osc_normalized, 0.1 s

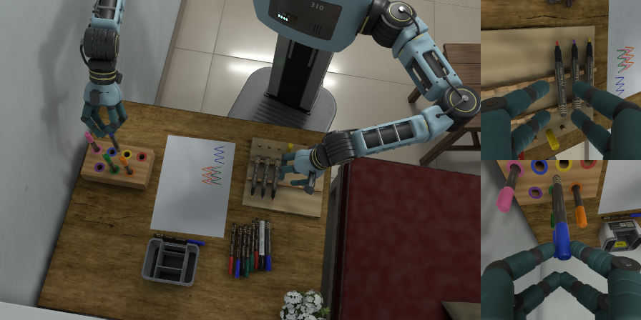R 653 -307 232, 57 17 -80, -21 98 5, 10, tips 18 -12 129, 19 14 130, -19 4 127, -19 -5 127. L 495 153 97, 15 -39 -91, 18 -90 41, 22, tips 18 19 131, 19 -19 131, -19 -19 131, -19 19 131. Base. Camera 957 171 1235, -36 -13 -93, -44 90 4

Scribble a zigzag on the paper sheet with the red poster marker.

[0.004, -0.023, -0.052, 0.000, 0.000, 0.000, 1.00, 0.000, 0.000, 0.000, 0.000, 0.000, 0.000, 0.000, 0.000, 0.000, 0.000, 0.000, 0.000, 0.016, -0.026, -0.054, -0.002, 0.022, 0.018, 0.61, 0.000, 0.000, 0.000, 0.000, 0.000, 0.000, 0.000, 0.000, 0.000, 0.000, 0.000, 0.000, 0.000, 0.000, 0.000]
